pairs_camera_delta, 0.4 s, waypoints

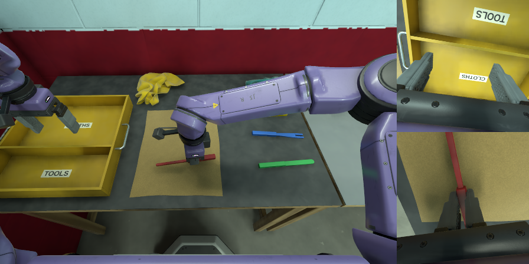R -15 83 577, 0 58 81, -15 -80 58, 14. L -397 -14 513, 0 58 81, -100 0 0, 94. Base. Head 0 54. Camera 568, 0 -58 -81

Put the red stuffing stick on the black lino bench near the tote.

R: position x=-21 y=+3 z=+0 rotation rx=+0.0 ry=+4.6 rz=+6.8 grip=-5 | base forward=+0 left=+0 turn_left=+0.0 | head pan=-0.2 tilt=-0.1
